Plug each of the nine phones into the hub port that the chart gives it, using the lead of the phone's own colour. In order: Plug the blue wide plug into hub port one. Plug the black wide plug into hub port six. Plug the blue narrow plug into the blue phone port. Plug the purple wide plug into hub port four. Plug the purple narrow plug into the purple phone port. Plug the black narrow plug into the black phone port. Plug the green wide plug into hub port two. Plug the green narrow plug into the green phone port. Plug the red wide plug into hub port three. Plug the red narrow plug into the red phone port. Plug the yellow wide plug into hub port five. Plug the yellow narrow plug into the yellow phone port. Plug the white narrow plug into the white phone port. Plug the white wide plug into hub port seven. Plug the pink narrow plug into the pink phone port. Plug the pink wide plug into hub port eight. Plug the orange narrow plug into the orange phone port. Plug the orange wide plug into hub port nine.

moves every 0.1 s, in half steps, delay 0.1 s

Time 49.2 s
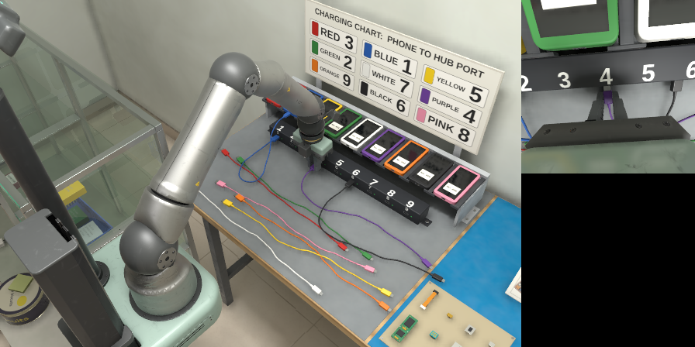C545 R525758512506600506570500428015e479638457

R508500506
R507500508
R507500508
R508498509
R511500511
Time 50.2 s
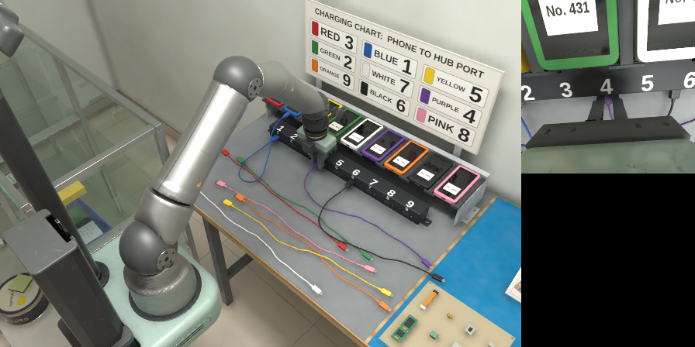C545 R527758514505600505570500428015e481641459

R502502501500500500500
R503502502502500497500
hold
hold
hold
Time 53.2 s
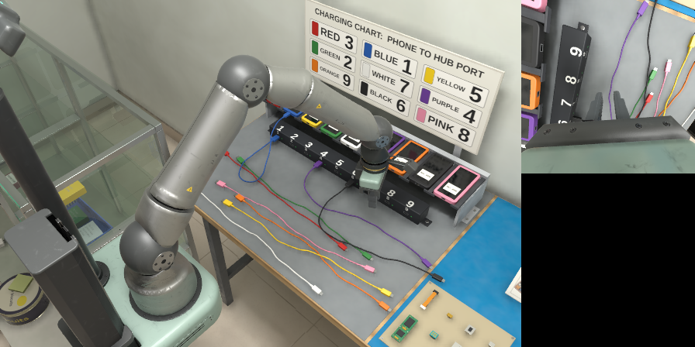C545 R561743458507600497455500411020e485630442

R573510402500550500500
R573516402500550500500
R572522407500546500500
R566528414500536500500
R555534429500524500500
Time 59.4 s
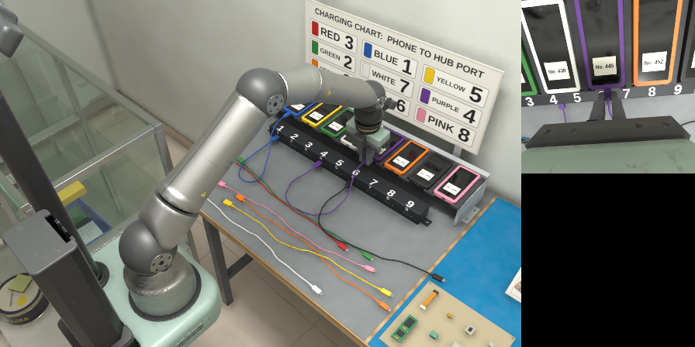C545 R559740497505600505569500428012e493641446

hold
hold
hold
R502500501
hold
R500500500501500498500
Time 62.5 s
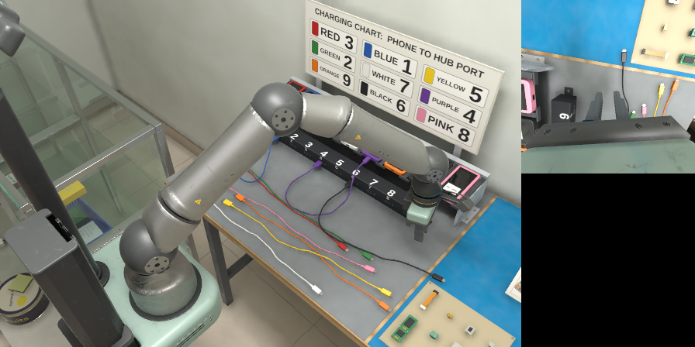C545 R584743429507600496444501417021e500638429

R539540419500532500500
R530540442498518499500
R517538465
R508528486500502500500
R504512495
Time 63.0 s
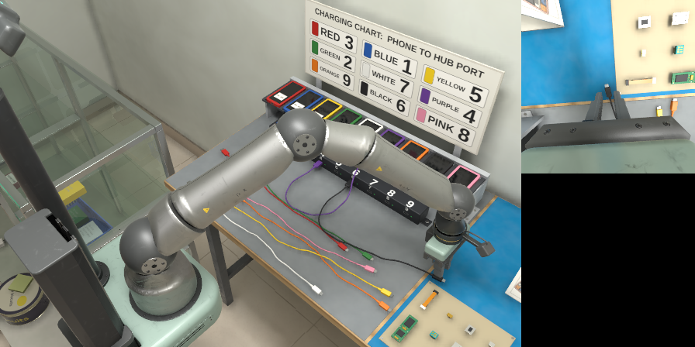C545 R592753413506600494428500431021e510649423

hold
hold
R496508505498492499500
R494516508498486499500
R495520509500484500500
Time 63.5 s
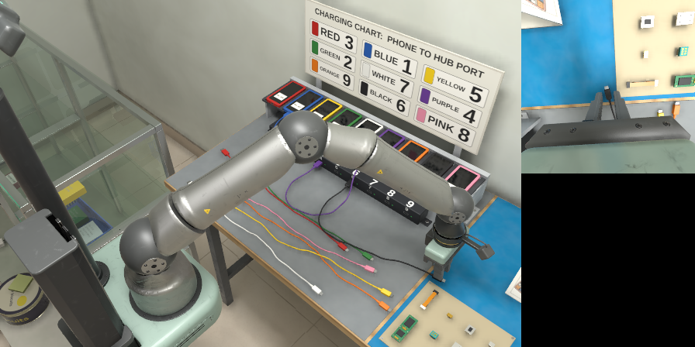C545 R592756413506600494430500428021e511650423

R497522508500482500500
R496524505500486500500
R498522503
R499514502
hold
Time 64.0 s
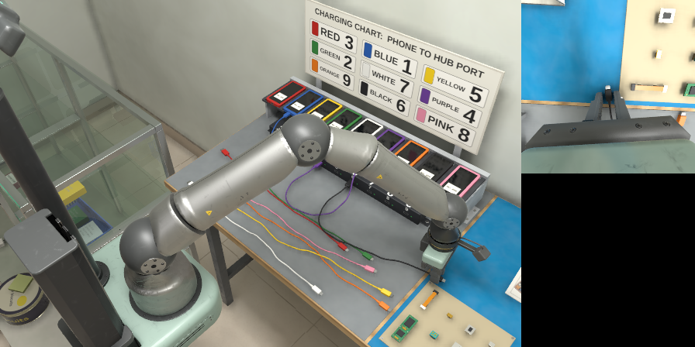C545 R591761415507600495438500421021e512652423

hold
R499504502500500500480
hold
hold
hold
R500490507
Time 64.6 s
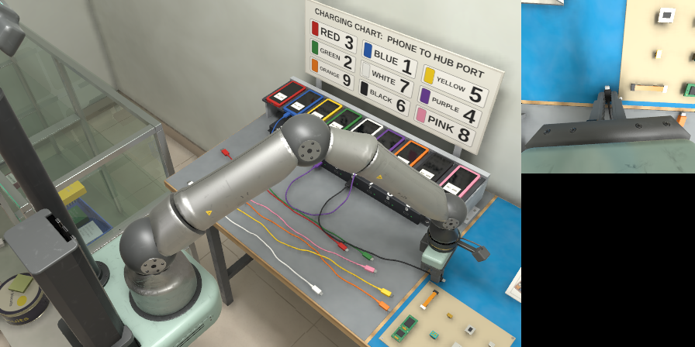C545 R591761414507600495438500421012e512652423

R496466512500498500500
R489442521500488500500
R479430540500468500500
R476438554500452500500
R476450560500446500500
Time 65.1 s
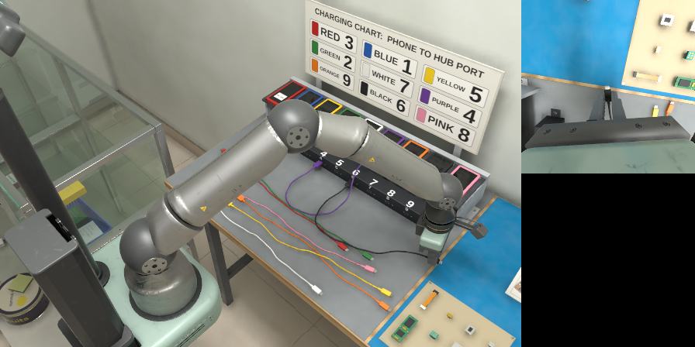C545 R588749422508600496453501412012e507644424

R481462561500446500500
R481470564499444502500
R482476567499444502500
R485480569500444500500
R487484569502444501500
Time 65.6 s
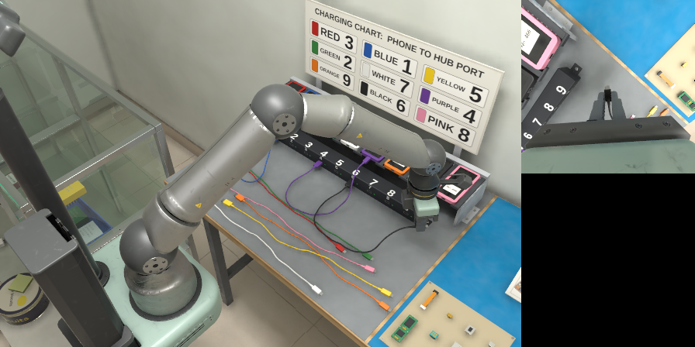C545 R582740439509600500504500400012e500636425

R490490568502444501500
R496496565500444500500
R499500560500444500500
R503502558501448498500
R510506556501456498500
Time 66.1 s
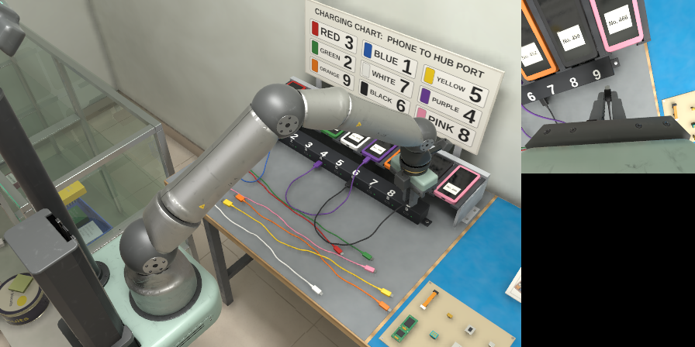C545 R580738457507600505555500417012e500637427

R514510551500470500500
R518510542500486500500
R516506528
hold
hold
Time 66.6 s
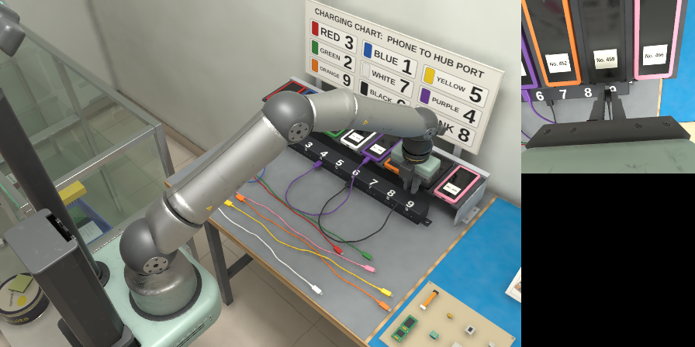C545 R584740468507600506570500429012e504644431

hold
hold
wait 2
R504500501
R506500502
R506502505
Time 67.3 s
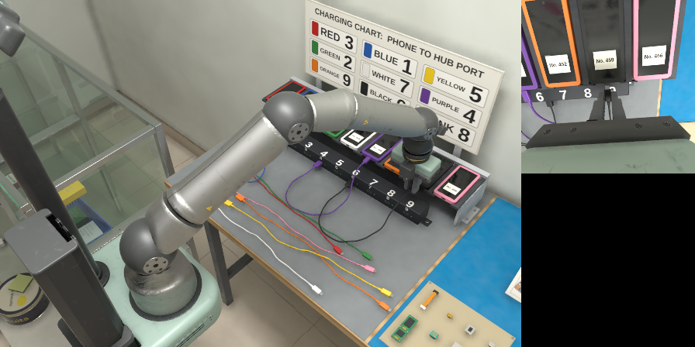C545 R584740468507600506570500428012e505644431

R507502508
R508500509
R510500507
R510500510
R513500513
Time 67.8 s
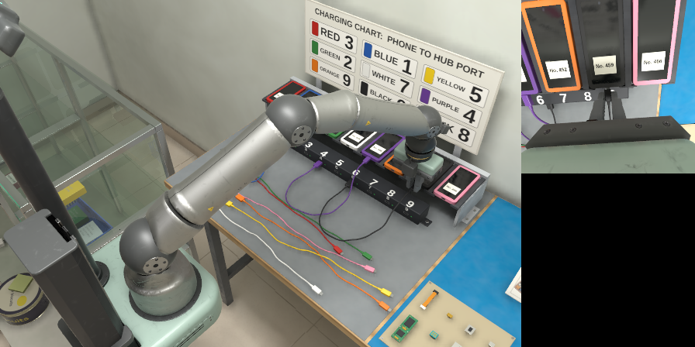C545 R586740469506600506570500428012e506647432

R513500513
R515500514
R518500516
R502502501502500497500
hold
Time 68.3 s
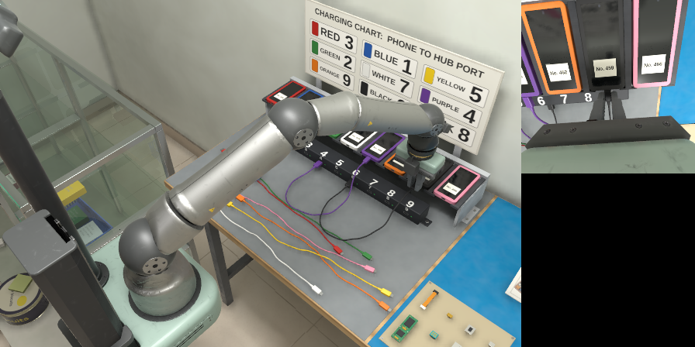C545 R587740470504600505570500428012e507650433

hold
hold
hold
hold
R500500500501500498500
R497500498
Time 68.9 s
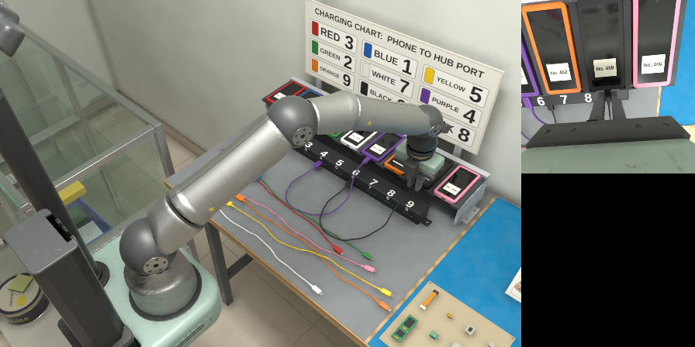C545 R587740470506600506570500428012e506648432

hold
hold
hold
R498500499500500500513
hold
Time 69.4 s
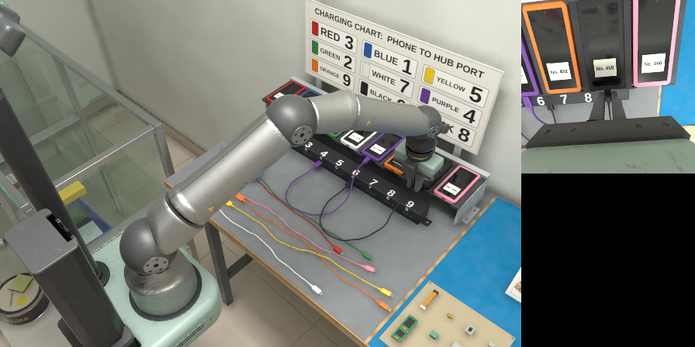C545 R586740470507600507570500428014e506647432

hold
hold
R493490500500498500500
R477472500500494500500
R453466509500480500500
R426478521499462502500
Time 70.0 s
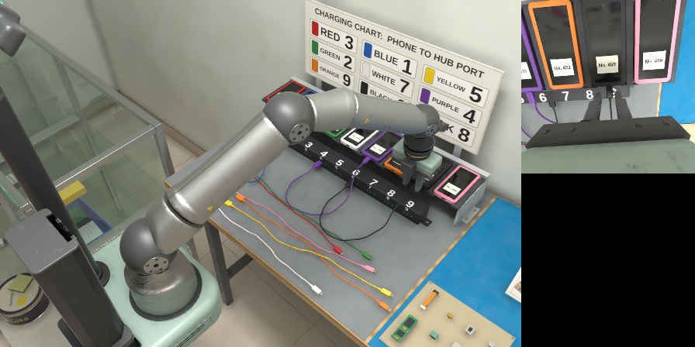C545 R584737470507600507571500430025e504644431

R408492535499450502500
R397498545500446500500
R392502548500450500500
R393506551499456502500
R393508554499460502500
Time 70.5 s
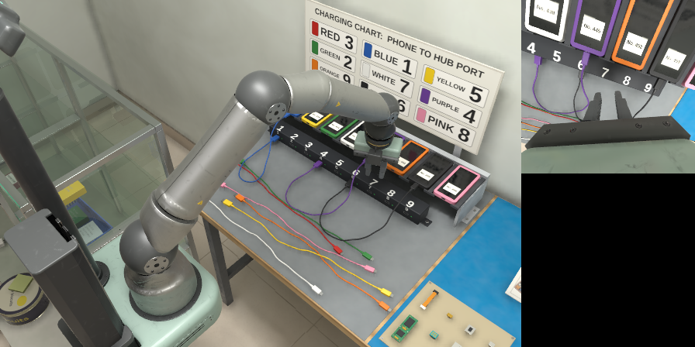C545 R559734479503600509594500467025e493630430

R392508555500462500500
R393508554500464500500
R394510555499466502500
R395514558499468502500
R395514558500470500500
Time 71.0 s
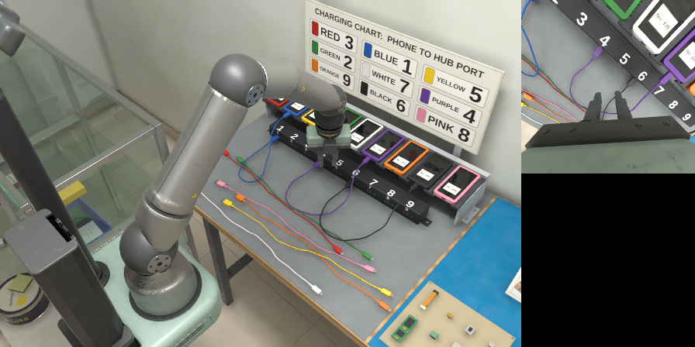C545 R529737494500600508600500502025e482624434

R395514558502470501500
R396516556500468500500
R398518557500468500500
R396520559499468502500
R398522557499468502500
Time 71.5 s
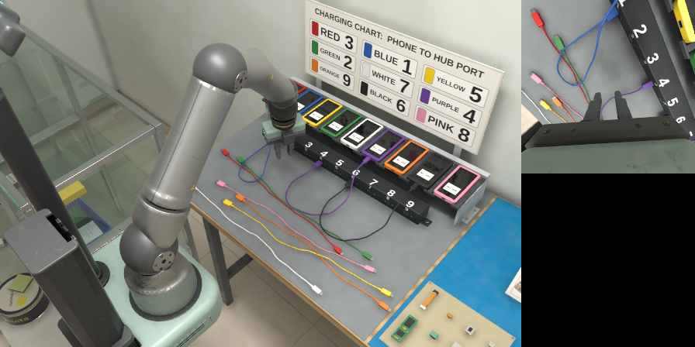C545 R500741510498600508595500532025e474623443

R399526559500470500500
R406530554500476500500
R418534548500482500500
R439536536502490501500
R463534522
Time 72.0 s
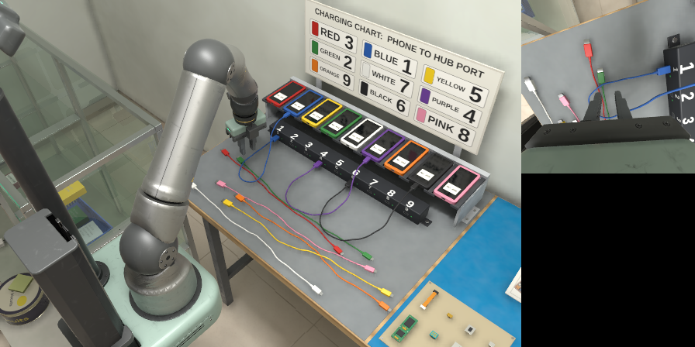C545 R473749525496600506584500555025e468628456

R483524509
R492512504
hold
hold
hold
hold
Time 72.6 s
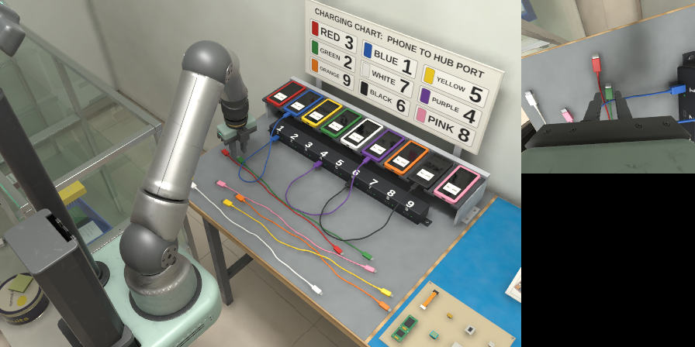C545 R468754528495600507583500556025e466632460

R500508503
R499516504
R499524504500498500500
R500528503
R502522497
R505512494
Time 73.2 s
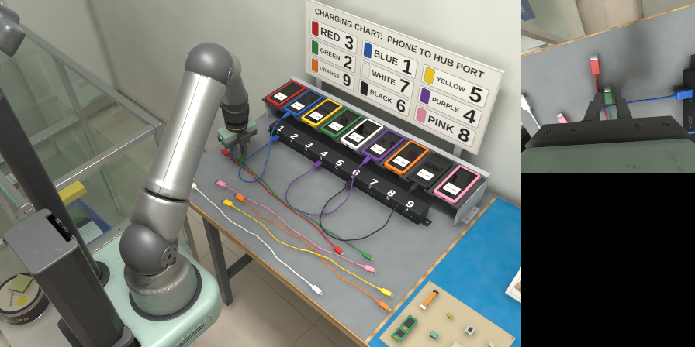C545 R468759529495600507582500557025e467635463

R506506492
R505504494
R501502496
hold
hold
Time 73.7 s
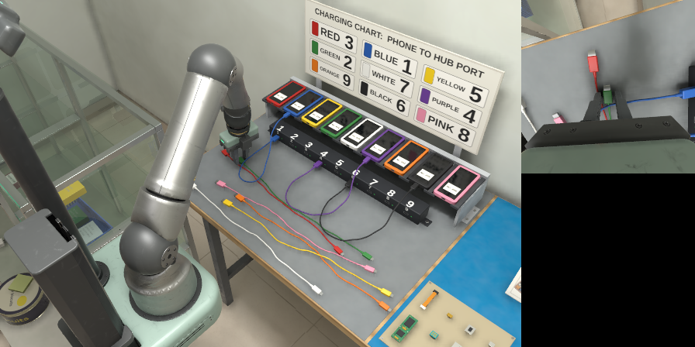C545 R469761527495600507582500557025e468635463

R500502500500500500476
hold
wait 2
R502498501
R496486505
R485472506
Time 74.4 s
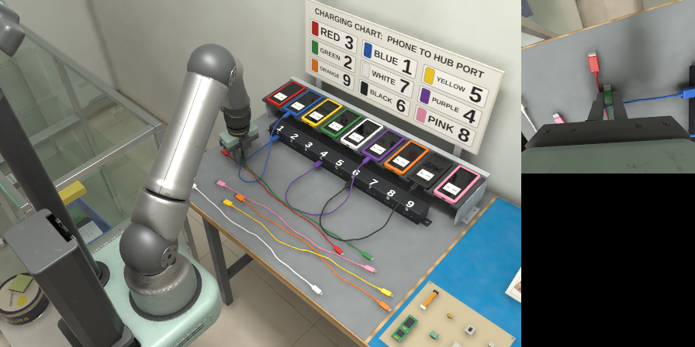C545 R469761527495600507582500557015e468635463

R467466487
R451470459
R434476434
R424480419500502500500
R427484408500510500500
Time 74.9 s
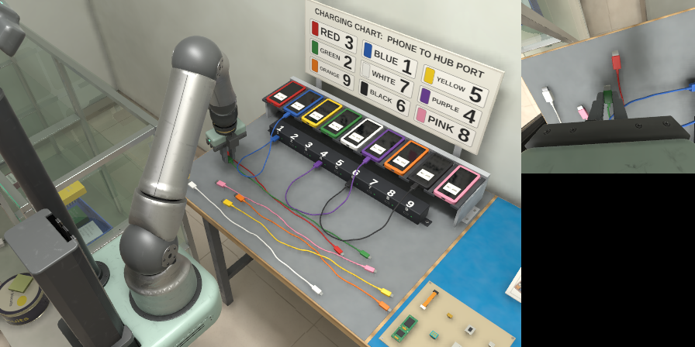C545 R458754519495600507582500557015e461626457

R442486405499518502500
R475490415499526502500
R509492426497534500500
R545496439497542500500
R575498449500550500500
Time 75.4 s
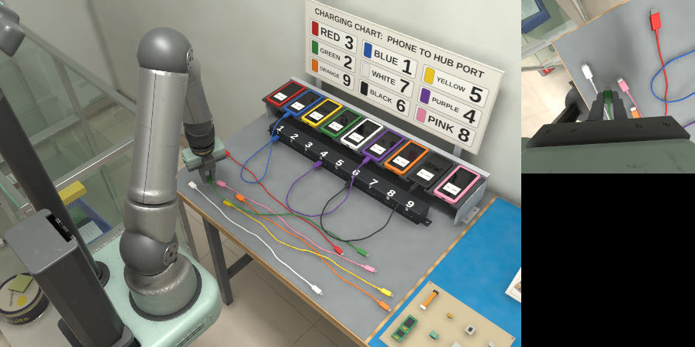C545 R448750496497600508592500539015e450614444

R594502466500554500500
R602502485500556500500
R604504507500558500500
R602504525498558499500
R593504546498556499500
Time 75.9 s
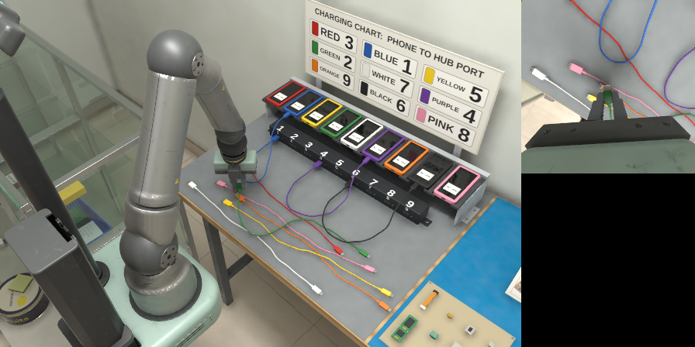C545 R472750489500600509599501488015e457614440

R580504567501556498500
R561498585501556498500
R543494599498554499500
R531502604498542499500
R528512605501528498500
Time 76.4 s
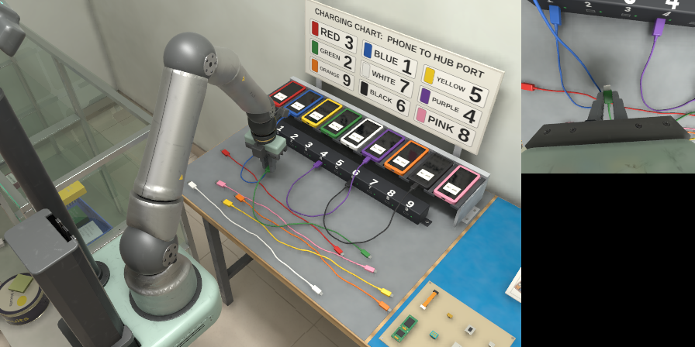C545 R492750508505600506579500438015e460623454

R536526591503514500500
R542534573
R541528552
R530516533501500498500
R516506515
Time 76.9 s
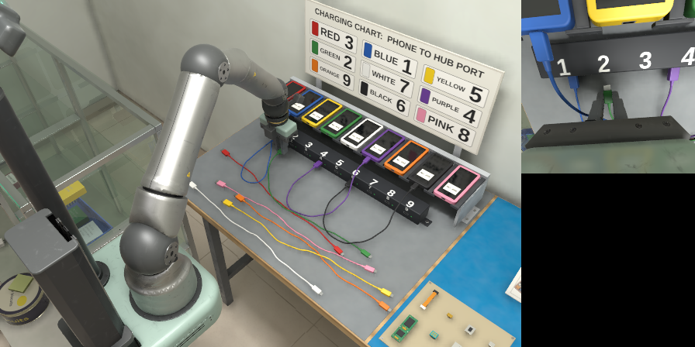C545 R502757531506600506570500428015e464639468

hold
R502500501
R500500500
hold
R502500501
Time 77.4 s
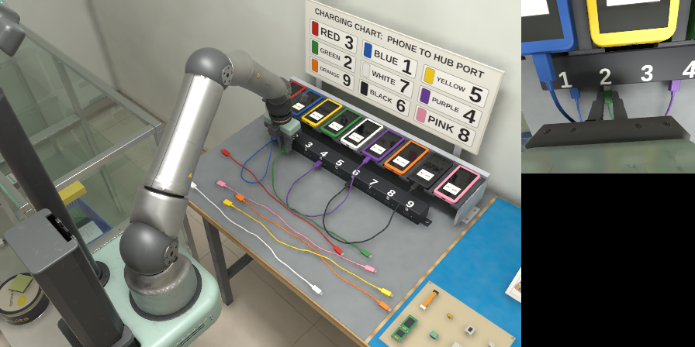C545 R504758533506600506570500428015e465641470

R504500505
R505500506
R508500506
R510500507
R510500510
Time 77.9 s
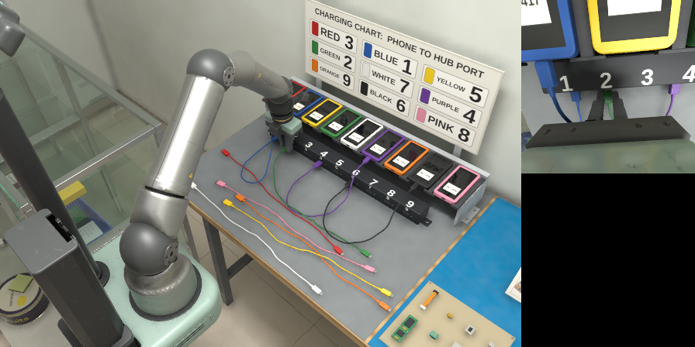C545 R505758534506600506570500429015e466642470

R510500510
R511500511
R515500514
R515500517
R515500517
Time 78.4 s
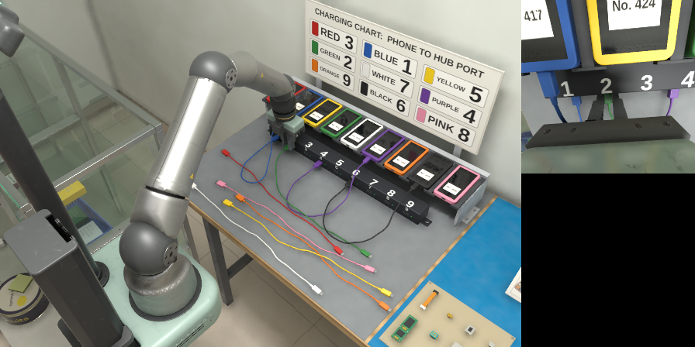C545 R506758536505600505570500429015e467644471

R518500519
R521500521
R503502502504500498500
hold
hold
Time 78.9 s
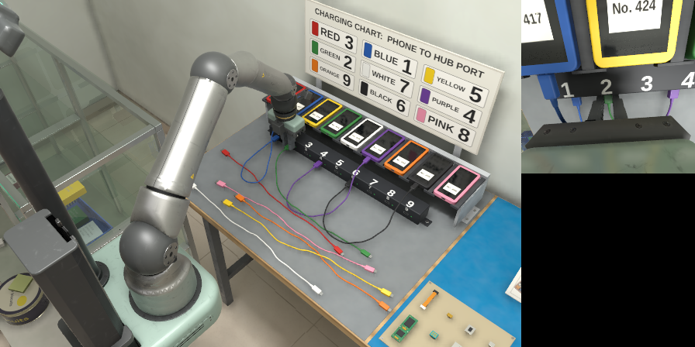C545 R507758536505600504570500428015e467645471

hold
hold
hold
R502500501502500497500
R498500499
hold
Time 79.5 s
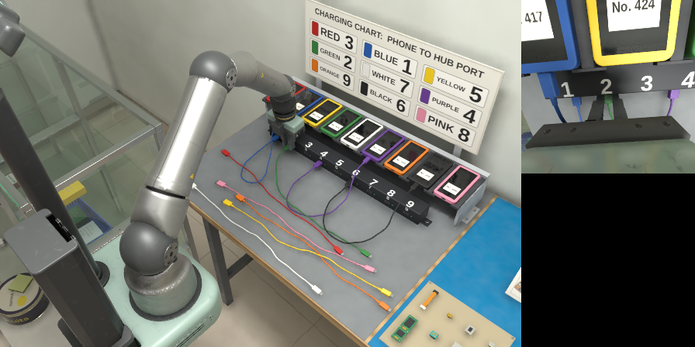C545 R507758536506600506570500428015e467644471

hold
R498500499500500500510
R498500499500500500505
hold
hold
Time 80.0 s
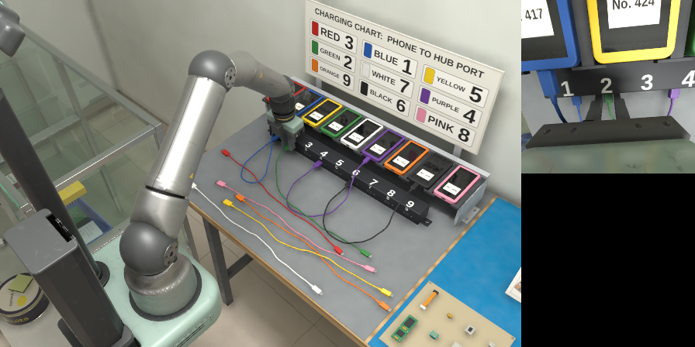C545 R506758536506600506570500428020e466644471

R500496500
R496474495
R493452487
R494444472
R497448458
R507454435500504500500
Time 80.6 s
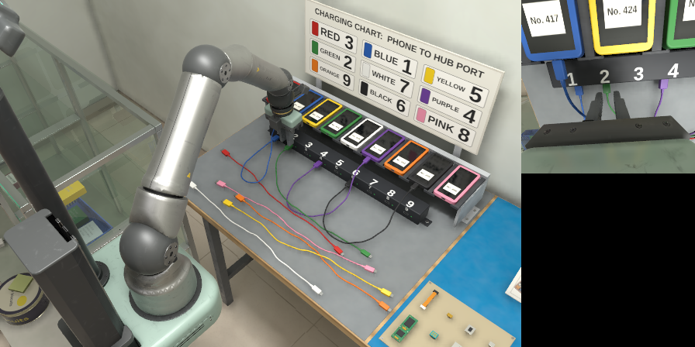C545 R505749532507600506570500428020e464637466

R519462416499512502500
R530472405499528502500
R540480399500542500500
R543486402500550500500
R544490407499554502500
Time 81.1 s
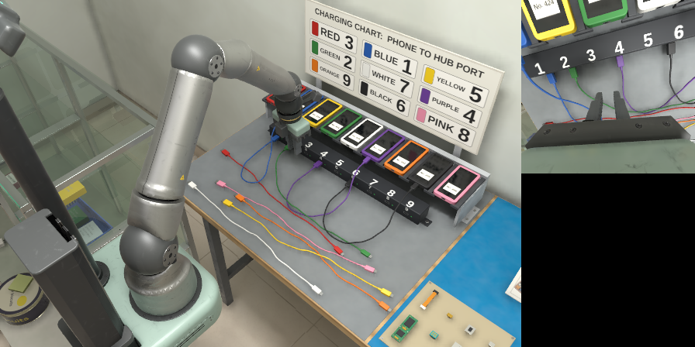C545 R512740510507600505554500416020e463624452

R544494410499556502500
R545496409498556499500
R547496410498554499500
R547496413500554500500
R548498411500556500500
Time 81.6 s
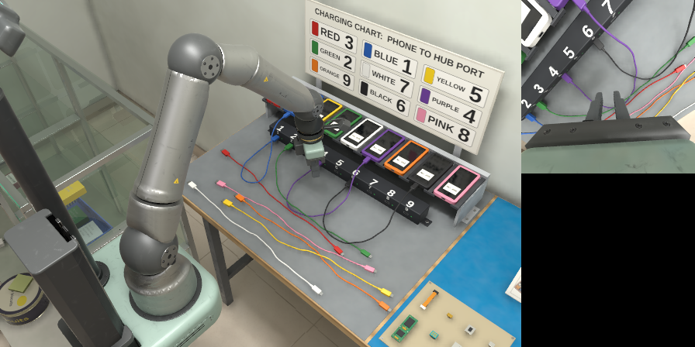C545 R524738484509600501504500400020e464619445

R548498411500556500500
R548498411500554500500
R548500411500554500500
R549500407500552500500
R552500403498546499500
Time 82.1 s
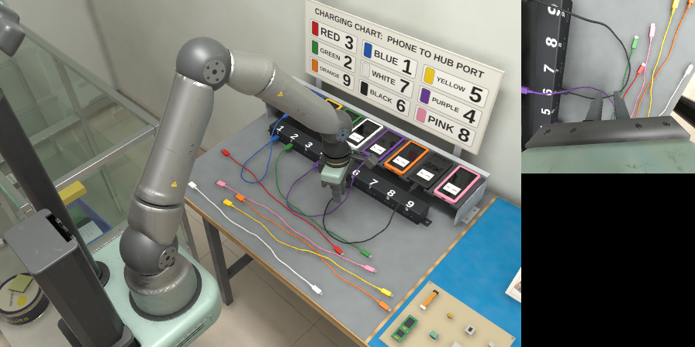C545 R538737459508600497453501412020e469619440

R552504406498532499500
R549510414499518502500
R537518432
R524528456
R514550475
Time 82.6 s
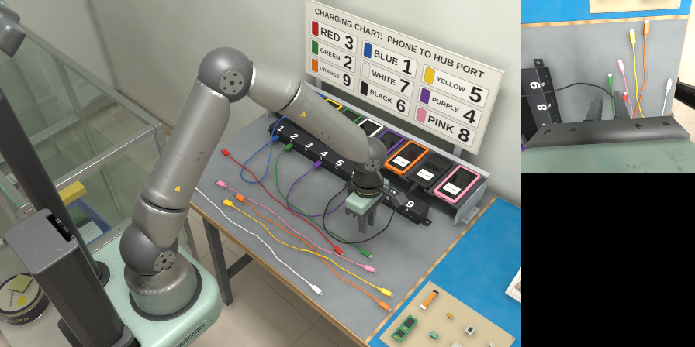C545 R551739436506600494431500428020e479622435

R508564486
R502560494
R500544500
R500524500
hold
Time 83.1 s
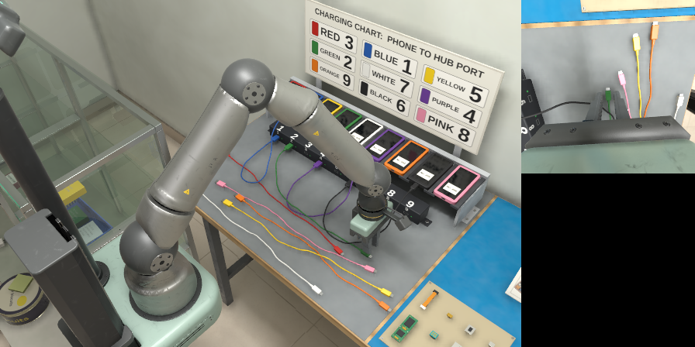C545 R553754432506600494431500427020e488629436

hold
hold
R491514508501504498500
R485530516501506498500
R486534515
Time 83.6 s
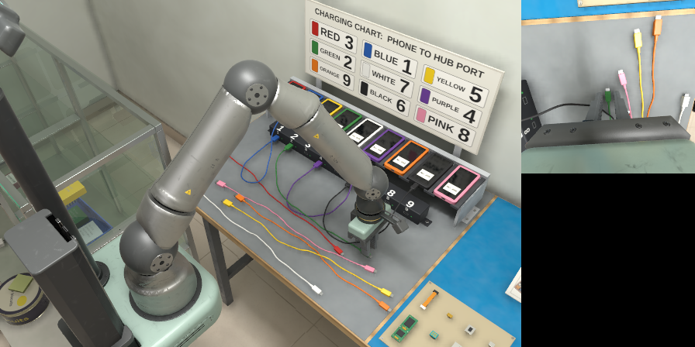C545 R552757433506600494430501429020e488630437

R493530510498502499500
R498518503
hold
hold
hold
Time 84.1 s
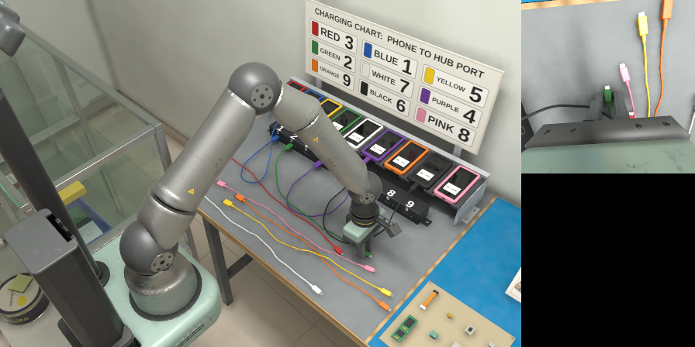C545 R550762435507600494429500429020e490633440

R500500500500500500480
hold
hold
hold
R497494500
R491472498
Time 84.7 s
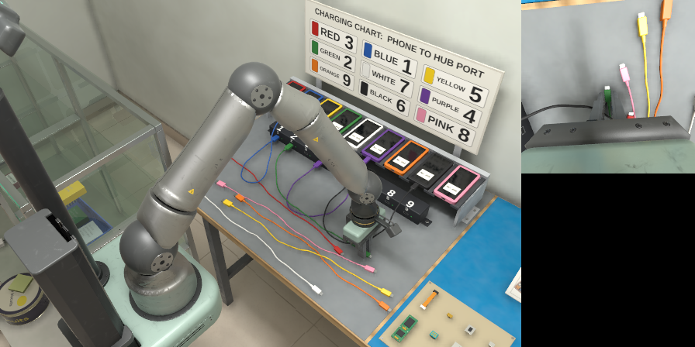C545 R550762435507600494429500429012e490633440

R481446498
R462418496
R444402494
R431400495
R424404494
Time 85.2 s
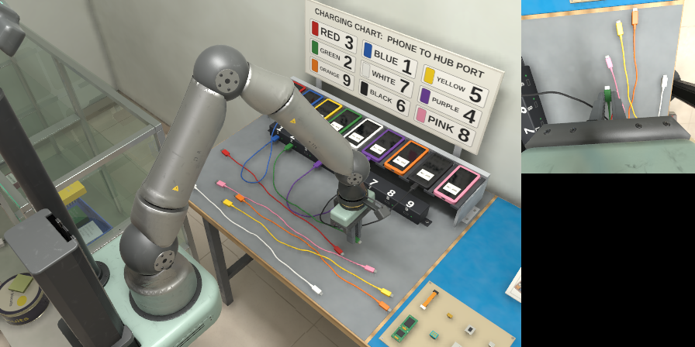C545 R540742434508600494429501429012e476621436

R418408495499498502500
R413412498500492503500
R407420506499480502500
R407432516499468502500
R419452533499460502500
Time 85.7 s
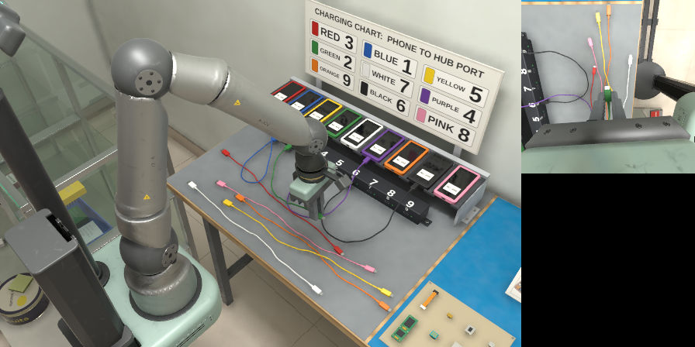C545 R517718434508600495437501422012e448604417

R438474554499456502500
R462496579499452502500
R478512597499446502500
R498524607500444500500
R511530610502442501500
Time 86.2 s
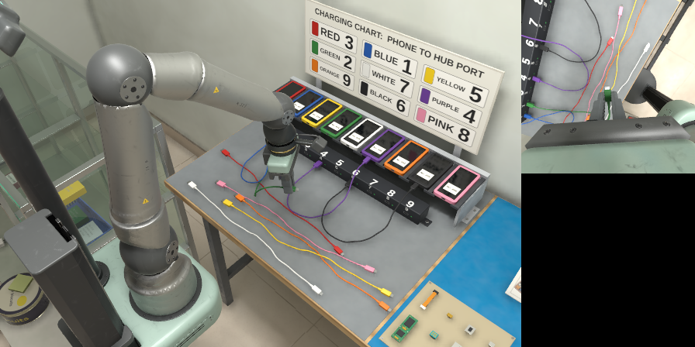C545 R504715450509600497473499404012e440602410

R520534609502442501500
R525536608503442500500
R529538606501442498500
R533538604501442498500
R536540604503442500500
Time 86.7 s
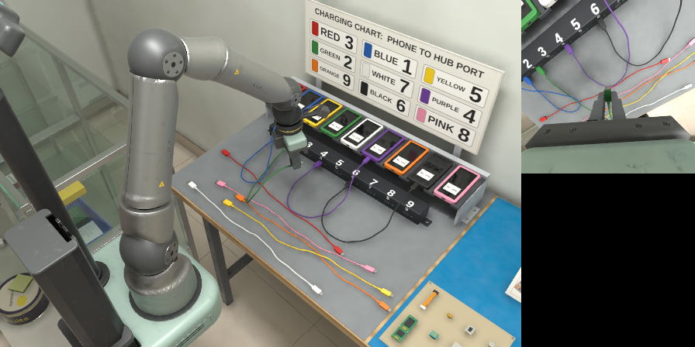C545 R510725483508600502534499406012e450609434

R541540605503444500500
R545542605500456500500
R549542603500470500500
R553538592501484498500
R554530577
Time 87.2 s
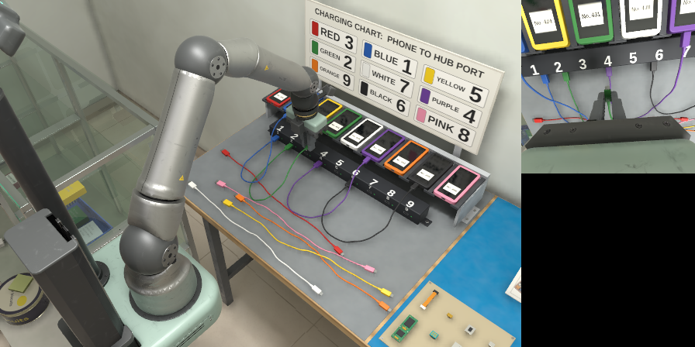C545 R522736512506600505569500427012e465625453

R546520558503500500500
R535510537
R519502517
hold
hold
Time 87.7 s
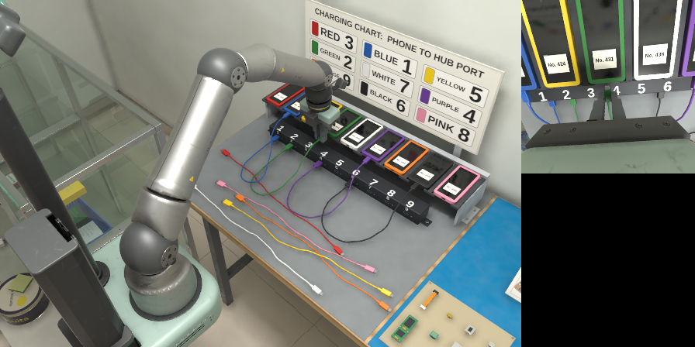C545 R530740523506600507569501428012e473638462

R501500498
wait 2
R502500501
R503500502
R505502504
R508500506
